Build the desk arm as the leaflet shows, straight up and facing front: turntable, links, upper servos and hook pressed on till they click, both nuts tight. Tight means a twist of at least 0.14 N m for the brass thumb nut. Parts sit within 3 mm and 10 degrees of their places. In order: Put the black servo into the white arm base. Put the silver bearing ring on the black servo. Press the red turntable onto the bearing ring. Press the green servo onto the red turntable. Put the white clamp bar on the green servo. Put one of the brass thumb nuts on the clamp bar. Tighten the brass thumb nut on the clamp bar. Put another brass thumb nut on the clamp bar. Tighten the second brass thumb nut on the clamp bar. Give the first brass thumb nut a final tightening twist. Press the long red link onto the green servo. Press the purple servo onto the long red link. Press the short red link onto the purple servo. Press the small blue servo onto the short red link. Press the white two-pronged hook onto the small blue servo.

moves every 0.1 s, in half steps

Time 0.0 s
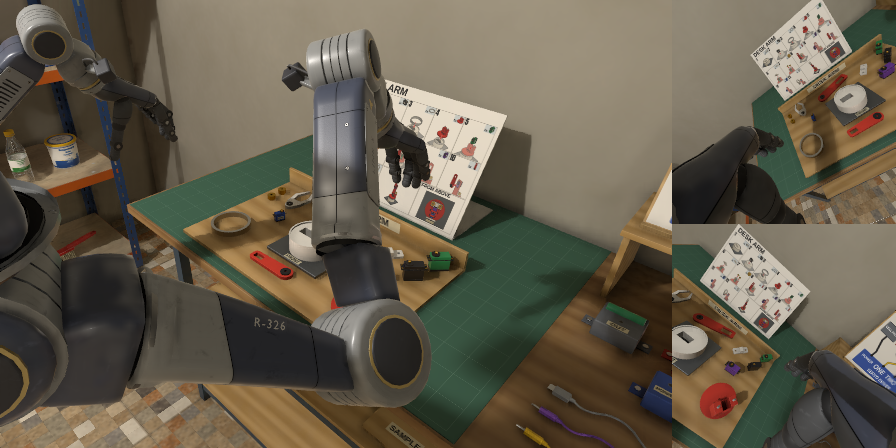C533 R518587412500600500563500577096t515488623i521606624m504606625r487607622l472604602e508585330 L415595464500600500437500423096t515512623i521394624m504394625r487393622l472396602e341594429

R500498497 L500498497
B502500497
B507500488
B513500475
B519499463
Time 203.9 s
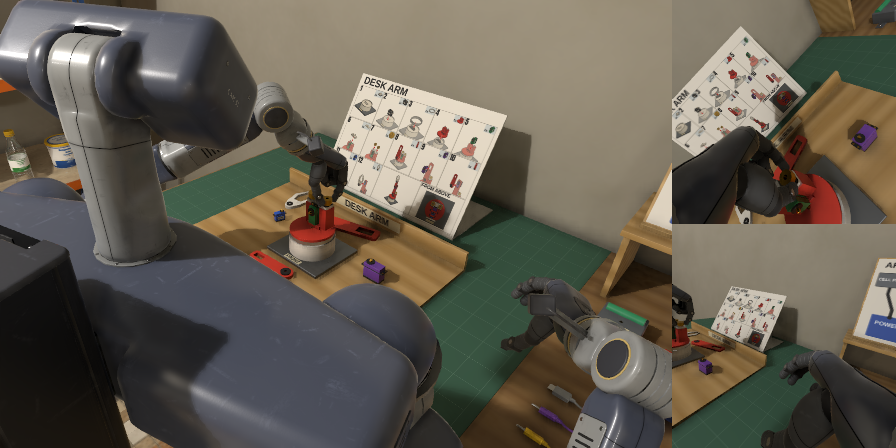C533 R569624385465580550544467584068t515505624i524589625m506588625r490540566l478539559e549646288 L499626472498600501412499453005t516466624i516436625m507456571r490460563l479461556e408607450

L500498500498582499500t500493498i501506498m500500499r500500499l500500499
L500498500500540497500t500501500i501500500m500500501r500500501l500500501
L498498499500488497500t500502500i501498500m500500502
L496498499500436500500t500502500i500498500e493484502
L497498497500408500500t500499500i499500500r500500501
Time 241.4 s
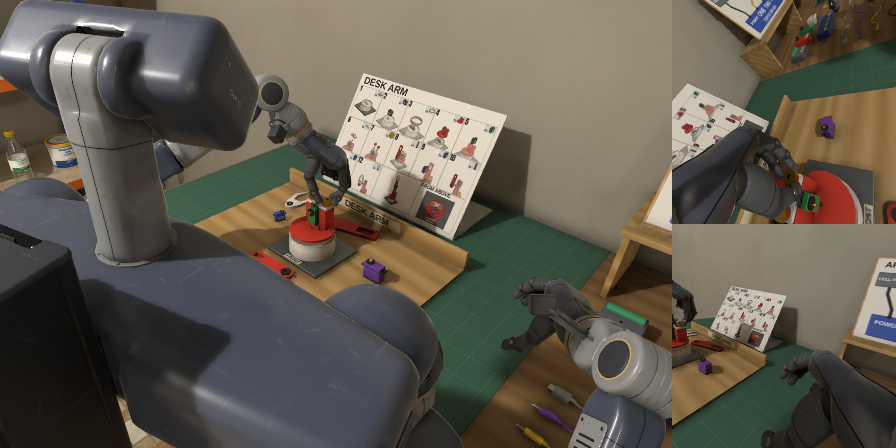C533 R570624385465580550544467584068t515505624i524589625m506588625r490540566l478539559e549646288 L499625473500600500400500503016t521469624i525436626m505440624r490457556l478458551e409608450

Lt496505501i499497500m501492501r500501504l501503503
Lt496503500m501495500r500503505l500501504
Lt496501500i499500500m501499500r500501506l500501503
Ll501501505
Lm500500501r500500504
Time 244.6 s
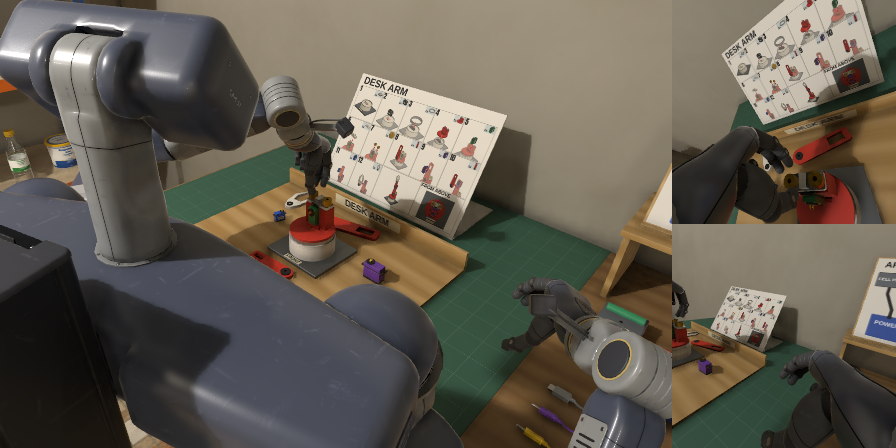C533 R570624385465580550544467584068t515505624i524589625m506588625r490540566l478539559e549646288 L493622478500600499469499405025t514473624i524433625m506433626r490460566l479461560e409594451

L493498505499466502500
L492498504500470500500
L493500502502474501500e518490500
L494500500502482501500
L497500500500488500500
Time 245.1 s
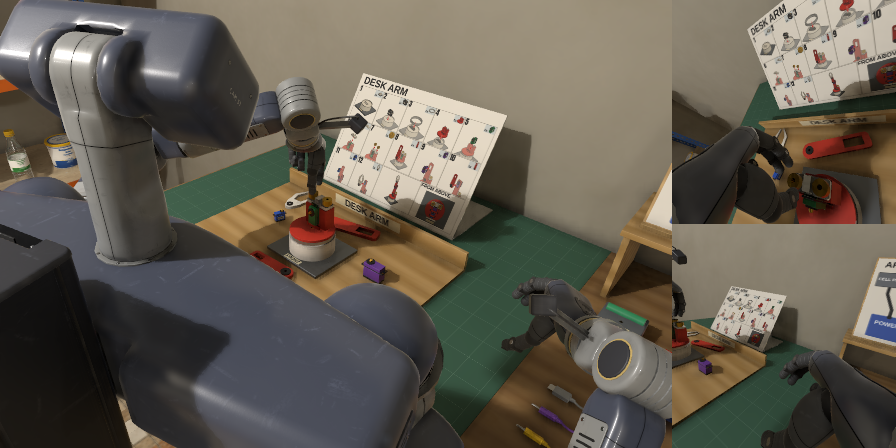C533 R570624385465580550544467584068t515505624i524589625m506588625r490540566l478539559e549646288 L492622479500600499493499400025t514473624i524433625m506433626r490460566l479461560e414591451

L497510500
L498518499
L497516497
L496512499
L497508500
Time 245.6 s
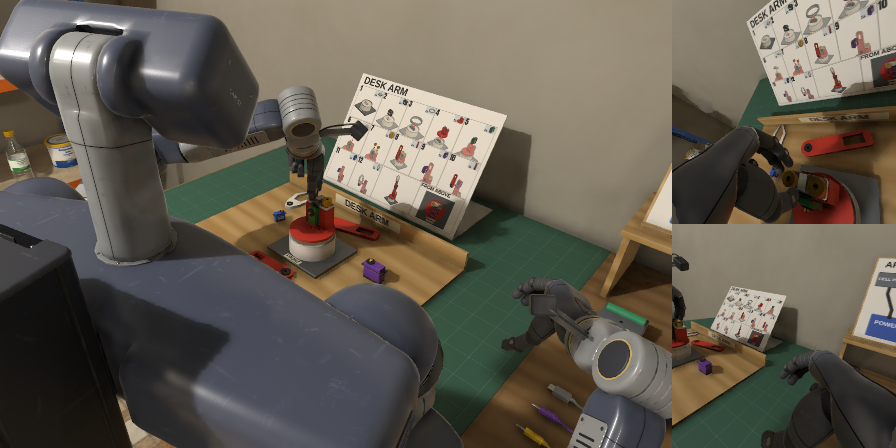C533 R570624385465580550544467584068t515505624i524589625m506588625r490540566l478539559e549646288 L492625479500600499495499400025t514473624i524433625m506433626r490460566l479461560e414594451

L498504499
hold
hold
Lt501500501
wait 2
L497500497
L497498497503500500500t501498500i500503501m500505500
L497498497i500510500
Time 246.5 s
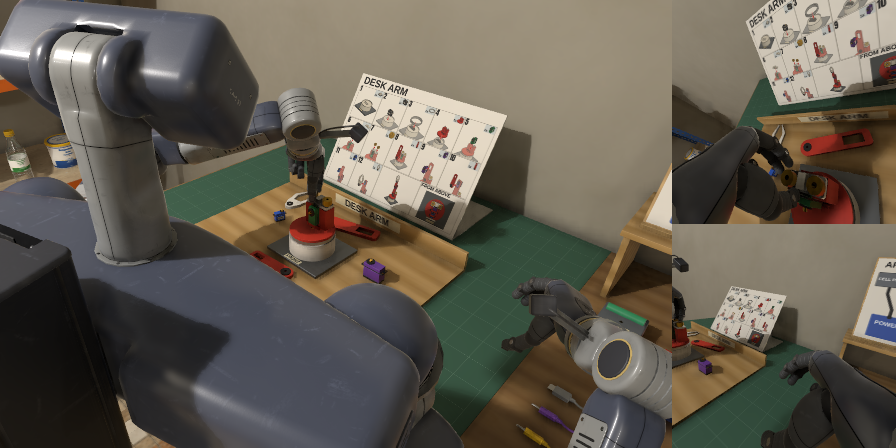C533 R570624385465580550544467584068t515505624i524589625m506588625r490540566l478539559e549646288 L492626479500600500494500400024t515473625i524434625m506434626r490460566l479461560e414594451

L497498497500502500500i500505500m500506500
Li500506499m500506499
L497500500500506500500t500495499i499503499m500502499
L498500499500532500500t501486496i499507498m500504498r500500498l500500498e467504498
L500500497500558500500t502477492i498510496m500507496r500500497l501500497
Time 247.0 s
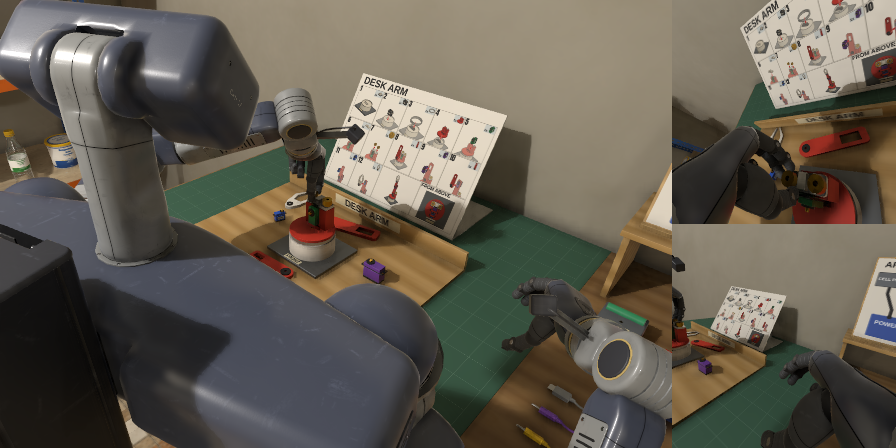C533 R570624385465580550544467584068t515505624i524589625m506588625r490540566l478539559e549647288 L492626479499600500483500401014t515470624i524441625m506440625r490460565l479461559e411594451

L497498497500570497500t503478492i498512496m500509495
L497498497500574497500t501484495i498510497m500508497r500500497l501499497e450526494
L498498499500574500500t501484495m499508497r500500497
L498498499500570500500t500489497i498508498m499505498r500500498l500500499
L497498497501544498500t500496499i499503499m500501499r500500501l500501501
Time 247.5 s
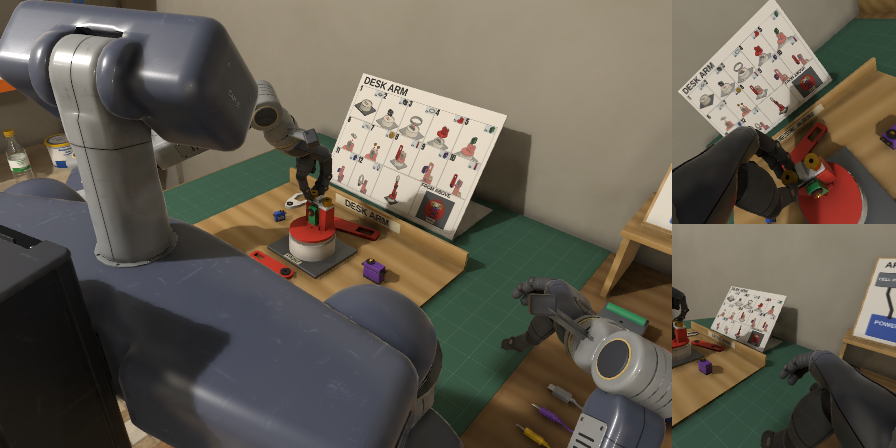C533 R570624385465580550544467584068t515505624i524589625m506588625r490540566l478539559e549646288 L492626479500600500425499434012t517468624i524440626m506442624r490460561l479460555e400602449

L497498497t499500500i500500499m501498500r500500502
L497498497500504500500t498501499i501499499m501497500
L497498497500494500500t498502499i501498499m500496500
L500500497500456500500t499503500i500498500m500496500e513478503
L500500497499418502500i500498500
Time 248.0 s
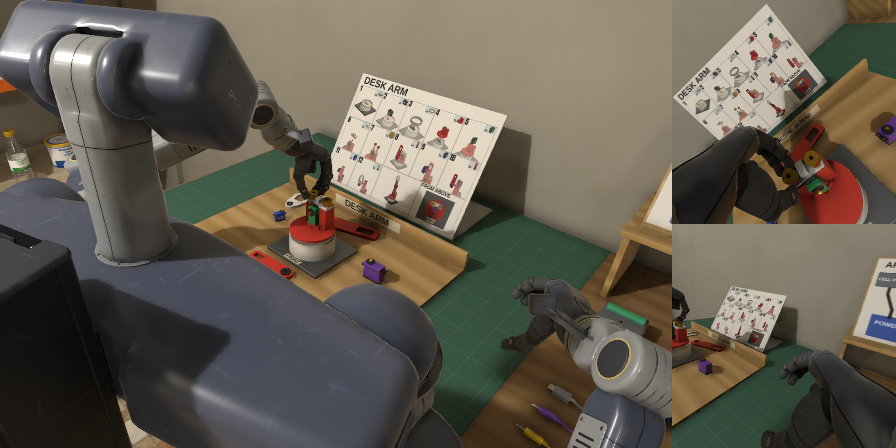C533 R569624385465580549544467584068t515505624i524589625m506588625r490540566l478539559e549646288 L492626479500600500430500429019t516471623i525437625m506437624r490460563l479461556e400601449

L498498499500402500500t500500501
L500498500502404501500t500499500i500497500m500498500r500500501l500500501e570462507
L500498500502432501500t500499500r500500502l500500502
L498496499502464501500t499496500i499505500m500503501r500500503l500500503
L497498500500484500500t500501500i499505500m500508501
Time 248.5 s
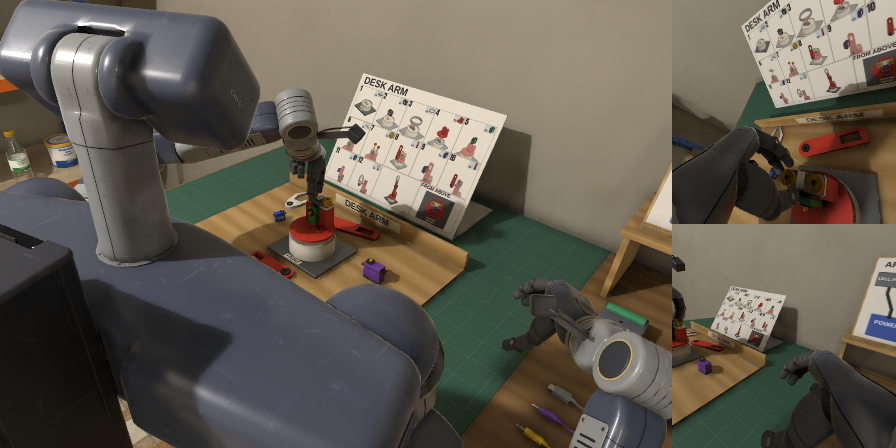C533 R570624385465579550544467584068t515505624i524589625m506588625r490540566l478539559e549646288 L492626479500600499492499400021t515471624i524435625m506435625r490460565l479461558e413593451

L497498500500496500500i499506500m500504501
Lt501499500m500501500
L498500499500506500500t501490498i499503499m500501498
L498500499500532500500t502481495i499506498m500506497r500500497l501499498
L497500497500560500500t503474491i498511496m499511495l501500497e450512497
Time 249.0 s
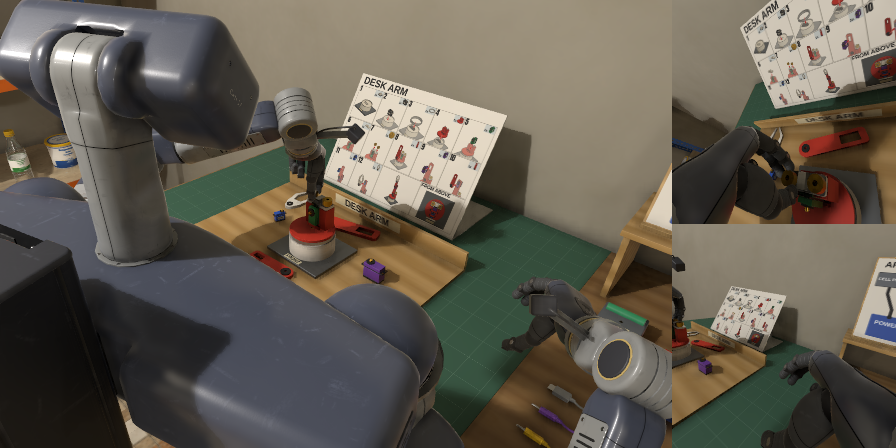C533 R570624384465579550544467584068t515505624i524589625m506588625r490540566l478539559e549646288 L492626479500600499483499401014t515468624i523439626m506439625r490460565l479461559e411594451

L496498499501570498500t502483494i499510496m499508496r500500497l501500497
L498498499501572498500t501485495m500507497r500500497l500500497
L498498499498574499500m500505498r500500497
L498498499498570499500t499485495r500500497l500499498e471528494
L498498499501544498500
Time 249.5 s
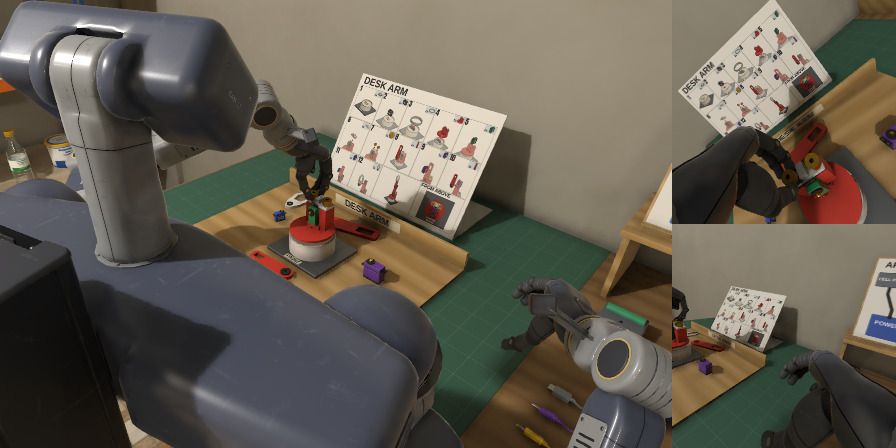C533 R570624385465580549544467584068t515505624i524589625m506588625r490540566l478539559e549646288 L492626479500600499425499434012t517467624i524439625m506442624r490460560l479460555e399601449

Lt498483494i498511496r500499497l500499498
Lt497481493i497513496m500505498l500499498
Lt497478492i497514495m500506497l500499498
Lt497477491i498515495r499499499
Li498515494l500499499
Lr500499499
hold
Lt497483494i498511496m500505498r500499499
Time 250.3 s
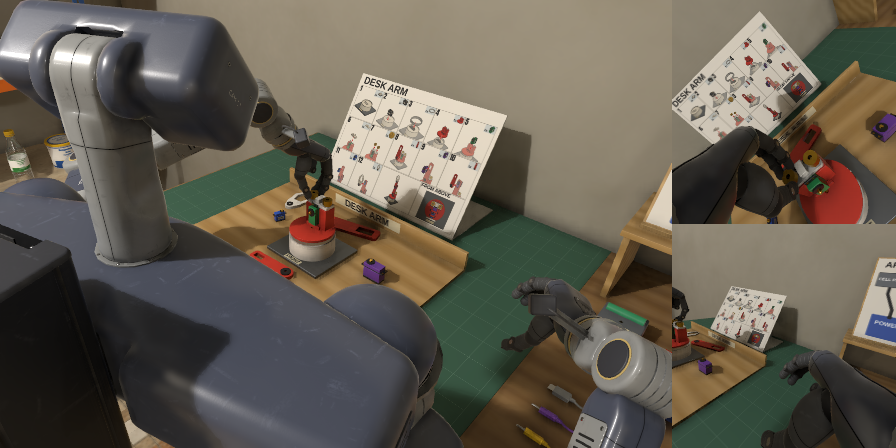C533 R570624385465580550544467584068t515505624i524589625m506588625r490540566l478539559e549646288 L492626479500600500421500439011t517467624i524439625m506442624r490458556l478458551e399602449

Lt499494498i500504499m500502499r499500500
Lt500501500i500499500m500499500
Lt500502500i500498500m500498500r500501501
Lt499503500i500497500m500496500
Lt500503500i500496500m500496500
Lt500503500
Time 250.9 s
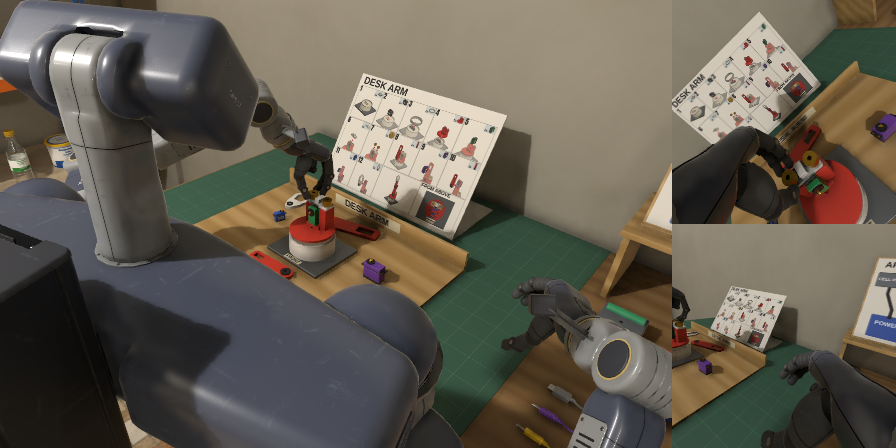C533 R570624385465580550544467584068t515505624i524589625m506588625r490540566l478539559e549646288 L492626479500600500421500439020t517471624i524434626m506438624r490459557l478458551e399602449

Lt500501500i500498500
Lm500498500l500500501
Lt499501500m500497501r500501503l500502503
Lt498501500r500501506l501502505
Lm501498501r500500504l500501504
Lr500500503l500500503
